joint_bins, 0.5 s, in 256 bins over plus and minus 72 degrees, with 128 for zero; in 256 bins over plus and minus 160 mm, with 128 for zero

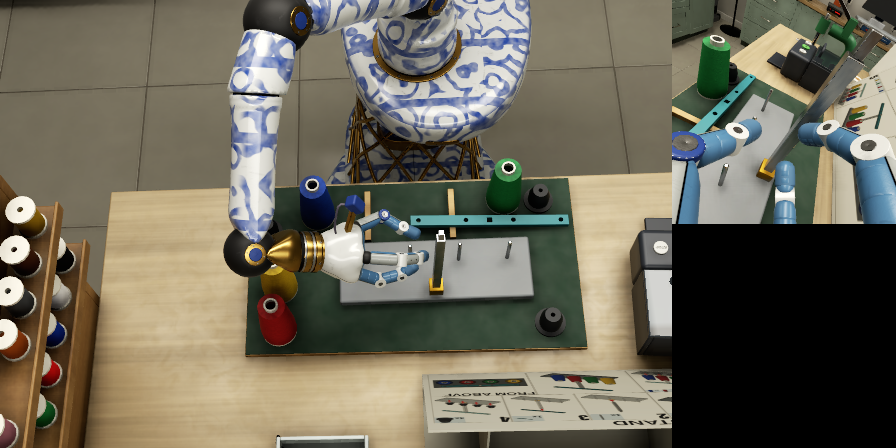R joints 51 52 37 80 31 89 -28, 520 -27 1051, -10 93 -36, 99 7 -10, 36, tips 0 -30 146, 20 11 145, -21 14 146. Torso joints 541. Base. Camera 1106 -53 2401, -43 -6 -90, 1 100 -7

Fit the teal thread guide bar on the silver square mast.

128 99 124 159 117 104 126 68 128 130 128 129 128 128 129 128 128 128 128 128 128
